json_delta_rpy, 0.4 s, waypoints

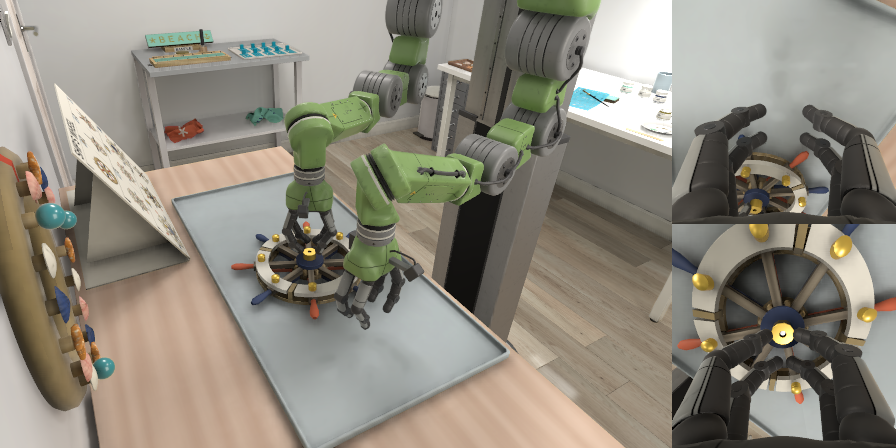R 503 65 62, -1 1 -100, 82 -57 -1, 22, tips 18 -20 147, 18 18 147, -18 10 147, -18 -9 147. L 512 301 72, 0 0 -100, 97 26 0, 40, tips 19 28 147, 18 -28 147, -18 -28 146, -18 28 146. Base. Camera 877 795 630, -43 -73 -54, -87 50 3

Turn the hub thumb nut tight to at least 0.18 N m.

{"right": {"position": {"x": 0.0, "y": -0.1, "z": -0.2}, "grip": 0.03, "thumb": {"thumb_x": 0.0, "thumb_y": 8.0, "thumb_z": -3.0}, "index": {"index_x": 0.0, "index_y": -11.2, "index_z": -3.1}, "middle": {"middle_x": 0.0, "middle_y": -9.9, "middle_z": -3.9}, "ring": {"ring_x": 0.0, "ring_y": 9.9, "ring_z": -3.9}}, "left": {"position": {"x": 0.1, "y": 0.0, "z": -0.1}, "rotation": {"roll": 0.1, "pitch": 0.0, "yaw": 0.0}, "grip": 0.32, "thumb": {"thumb_x": -0.6, "thumb_y": -0.1, "thumb_z": 0.0}, "index": {"index_x": 0.0, "index_y": 0.0, "index_z": -0.1}, "middle": {"middle_x": 0.0, "middle_y": -0.1, "middle_z": 0.3}, "ring": {"ring_x": 0.0, "ring_y": -0.1, "ring_z": 0.7}}, "base": {"forward": 0.0, "left": 0.1, "turn_left": 0.0}}
